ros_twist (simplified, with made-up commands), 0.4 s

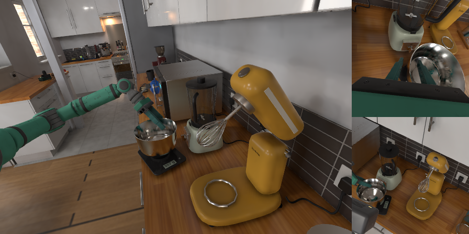R 578 365 127, 56 -39 -73, -36 -91 22, 50. Camera 520 -423 581, 14 87 -47, 97 -21 -10

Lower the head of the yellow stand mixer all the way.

twist: {linear: {x: -0.039, y: 0.028, z: 0.073}, angular: {x: 0.00, y: 0.00, z: 0.00}}
gripper: {position: 0.049}
